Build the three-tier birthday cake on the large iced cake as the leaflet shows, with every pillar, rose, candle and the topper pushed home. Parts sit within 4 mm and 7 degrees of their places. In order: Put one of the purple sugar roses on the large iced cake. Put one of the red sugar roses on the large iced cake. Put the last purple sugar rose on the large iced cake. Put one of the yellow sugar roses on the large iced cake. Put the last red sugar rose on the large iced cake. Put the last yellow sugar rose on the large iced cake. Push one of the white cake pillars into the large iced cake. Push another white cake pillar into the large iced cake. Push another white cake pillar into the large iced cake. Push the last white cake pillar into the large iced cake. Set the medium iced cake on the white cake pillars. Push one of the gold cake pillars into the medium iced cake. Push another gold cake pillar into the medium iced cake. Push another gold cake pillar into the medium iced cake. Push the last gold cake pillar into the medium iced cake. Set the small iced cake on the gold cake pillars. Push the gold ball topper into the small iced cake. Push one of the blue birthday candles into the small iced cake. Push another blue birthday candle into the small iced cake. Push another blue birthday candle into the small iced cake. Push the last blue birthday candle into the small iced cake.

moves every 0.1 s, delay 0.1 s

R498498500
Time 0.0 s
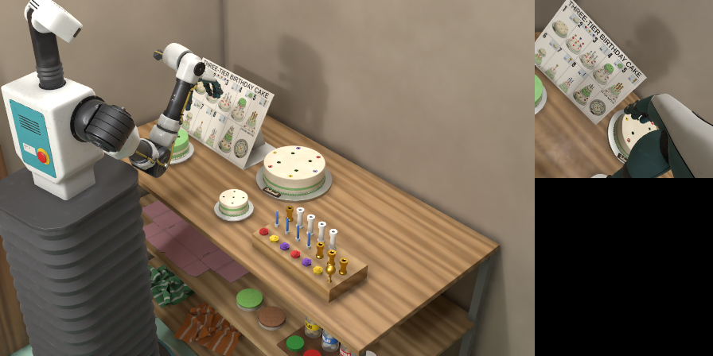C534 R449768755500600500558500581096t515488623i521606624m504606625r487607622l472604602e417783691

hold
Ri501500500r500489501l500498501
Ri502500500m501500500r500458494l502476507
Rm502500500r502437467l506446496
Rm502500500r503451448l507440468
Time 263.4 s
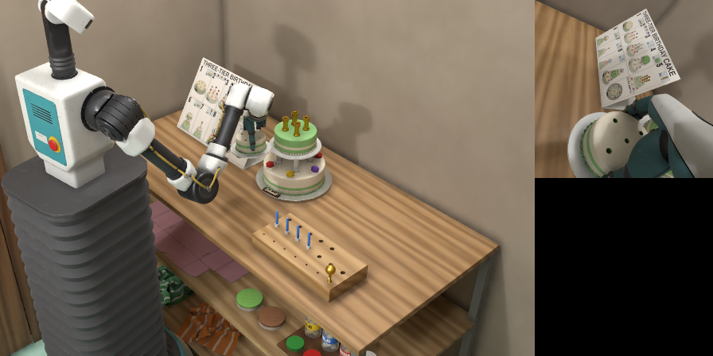C534 R493791740499600500489500599081t515499625i523595626m506594626r490542556l478542551e454789670

R520475519501517500500
R520478519500517499500
R520480519500517499500
R520482519500517499500
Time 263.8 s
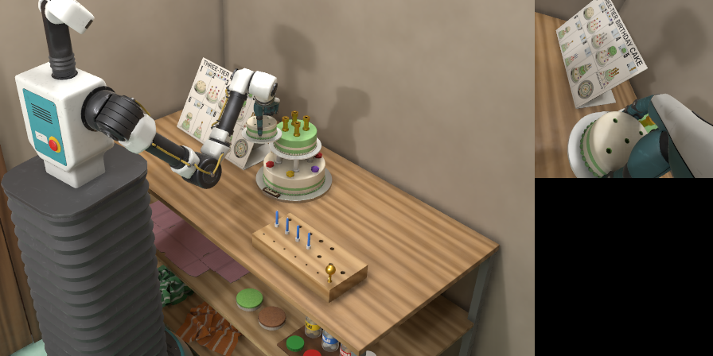C534 R500784747499600500510500600080t515499625i523595626m506594626r490542556l478542551e455785678

R520484518500517499500
R520485518500517499500
R520486518500517499500
R520488519500518500500
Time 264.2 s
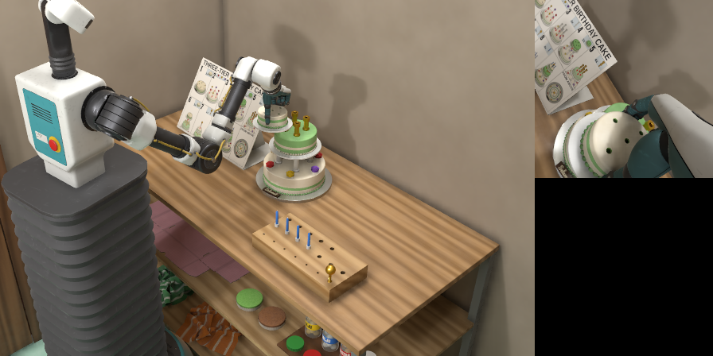C534 R510778755499600501536500593080t515499625i524595626m506594626r490542556l478542551e455776691

R520490519500518500500
R520491519500517499500t499509501i500497500m501495500r499501500
R520493519500517499500
R520495519501517499500
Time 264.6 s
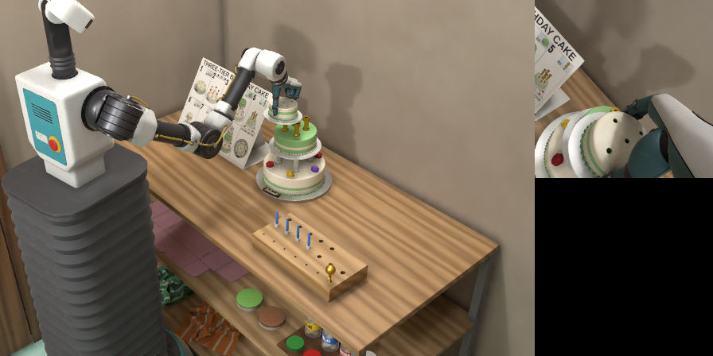C534 R519775763499600500557500582080t514500625i524595626m506594626r490543556l478542551e455768699

R520498518501517499500
R519501517500516499500
R514506514500513499500
R509509510500509499500
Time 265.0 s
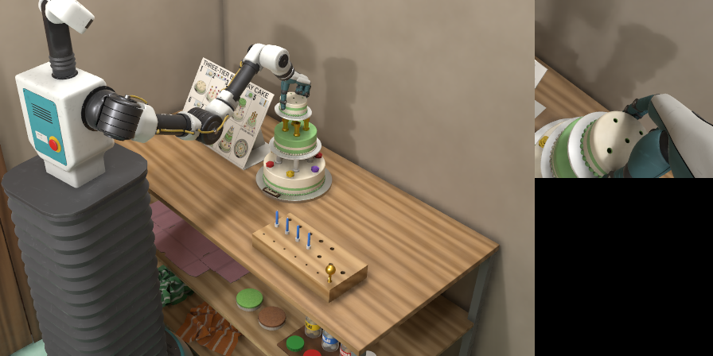C534 R526776769499600501573500569080t514500625i524595626m507594626r490543556l478542551e455762704

R503507504
hold
hold
Rt501508500m500494500
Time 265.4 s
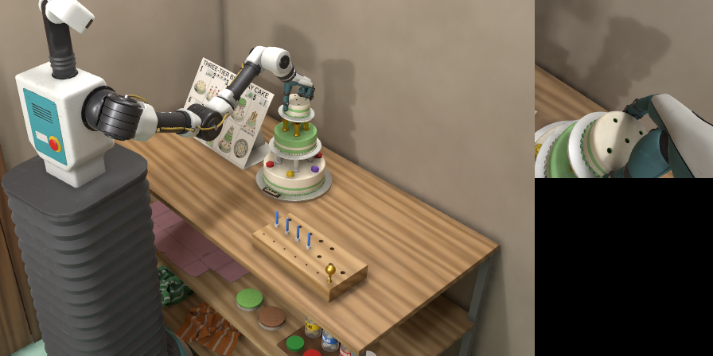C534 R528778771500600501576500565079t514500625i524595626m507594626r490543556l478542551e455760706

hold
hold
R498497500500501500500t501509501i499496500m500493500
hold
hold
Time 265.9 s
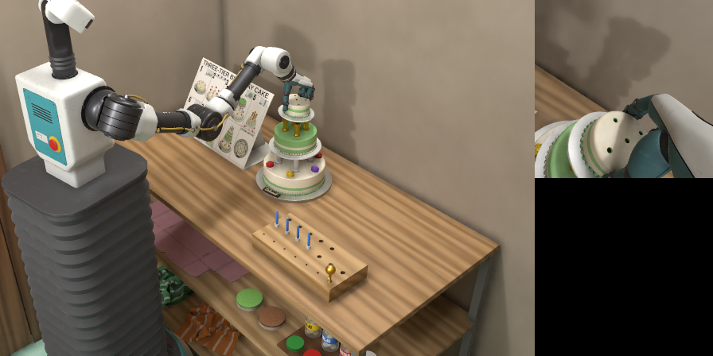C534 R528778771500600501577500564079t515500625i523594626m507593626r490543556l478542551e455760706

R498497499
hold
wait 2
R498500500499499498500t499510500i500497500
R497503500
